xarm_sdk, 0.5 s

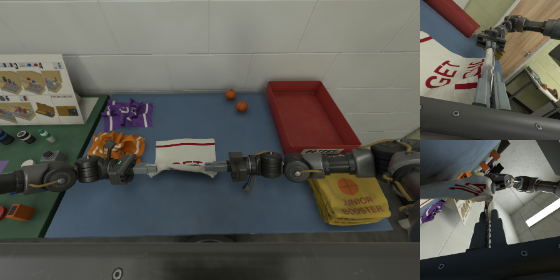R 385 5 910, -3 100 -2, -88 -2 48, 4. L 380 187 910, 2 -100 -2, -88 -3 47, 4. Base. Head 0 54. Camera 123 0 1429, 58 0 -81, 0 -100 0
right.set_servo_cartesian([384.6, 5.3, 909.6, 92.1, 61.4, -176.4])
right.set_gripper_position(31)
left.set_servo_cartesian([380.0, 186.7, 909.9, 92.5, -61.7, -0.8])
left.set_gripper_position(29)
base.move(0.0, 0.0, 0.0)
head.move(-0.1, 54.4)

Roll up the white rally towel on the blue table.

right.set_servo_cartesian([390.3, 5.0, 915.5, 90.2, 1.8, -178.4])
right.set_gripper_position(20)
left.set_servo_cartesian([385.8, 187.0, 915.4, 90.2, -1.6, 1.5])
left.set_gripper_position(0)
base.move(-0.2, 0.0, 0.0)
